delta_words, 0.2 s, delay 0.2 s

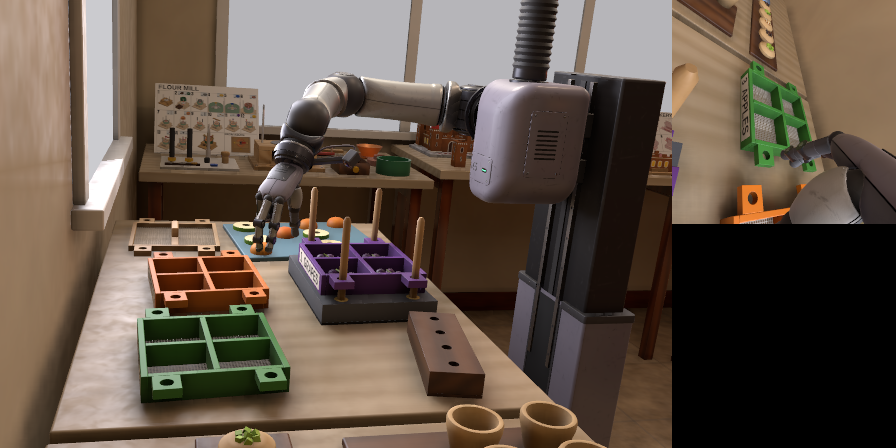R -65 300 1046, 0 100 0, -43 0 -91, 81, tips 12 -10 103, 20 86 105, 5 89 105, -8 34 55. Base. Camera 420, 2 25 97, 100 -7 0

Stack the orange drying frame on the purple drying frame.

R left 60 down 15 away 28 cw 1 close 26t500519501i500489500m500483500r500500500 B500500500
